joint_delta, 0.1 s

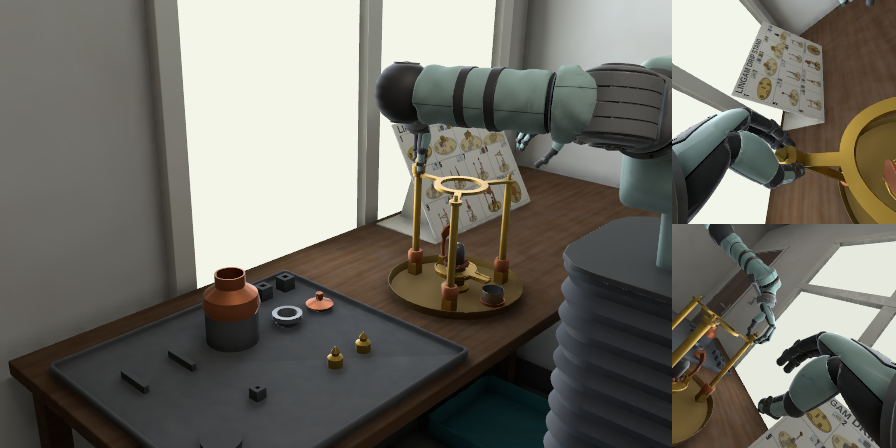R joints 46 87 -77 108 28 38 30, 440 -250 242, 34 62 -71, 46 55 70, 44, tips 12 11 105, 20 68 106, 6 67 105. L joints 85 37 -81 82 96 -52 27, 550 -2 246, 0 2 -100, -62 79 1, 19, tips 13 -23 104, 20 -54 105, 5 -55 105. Torso joints 327. Base. Camera -377 1194 698, 65 -67 -36, -72 -70 0

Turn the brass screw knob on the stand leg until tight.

R500500500499499501500500t500500500i500500500 L451454599369740386079485t499489497i499504499m500506498
